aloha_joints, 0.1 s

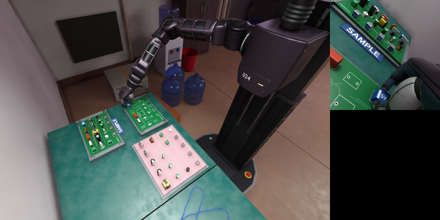R joints 82 71 -118 88 54 -24 48, 499 -406 19, -1 -2 -100, 100 -5 0, 5, tips 13 25 104, 14 49 106, 6 38 53, -8 36 47, -18 35 42. Torso joints 633. Base. Camera 682 225 640, -39 -57 -73, -83 56 1
[1.430, 1.239, -2.058, 1.528, 0.941, -0.410, 0.839, 0.06, 0.013, 0.025, 0.104, 0.014, 0.049, 0.106, 0.006, 0.038, 0.053, -0.008, 0.036, 0.047, -0.018, 0.035, 0.042, 0.633, 0.000, 0.000, 0.000]

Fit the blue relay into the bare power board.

[1.428, 1.237, -2.058, 1.527, 0.940, -0.409, 0.841, 0.00, 0.015, 0.034, 0.102, 0.015, 0.041, 0.103, 0.006, 0.038, 0.053, -0.008, 0.035, 0.048, -0.018, 0.035, 0.042, 0.633, 0.000, 0.000, 0.000]
